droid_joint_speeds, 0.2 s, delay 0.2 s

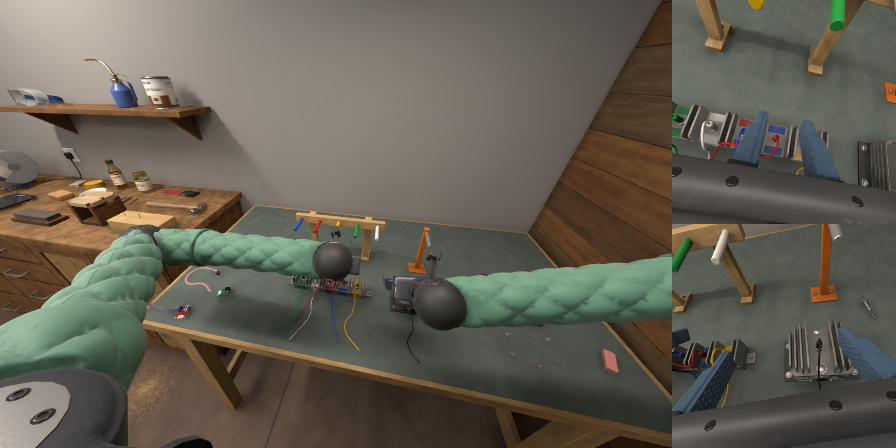R joints 94 35 -110 139 -158 80 100, 618 4 153, 78 24 -58, 30 -95 0, 110. L joints 66 55 -80 139 -152 94 89, 640 198 122, 69 11 -71, 16 -99 0, 34. Torso joints 659. Camera 146 34 619, 78 30 -55, 36 -93 0

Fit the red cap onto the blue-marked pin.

[0.00, 0.00, 0.00, 0.00, 0.00, 0.00, 0.00, 0.00, 0.04, 0.01, 0.08, 0.06, 0.10, 0.05, 0.00, 0.00, 0.000]
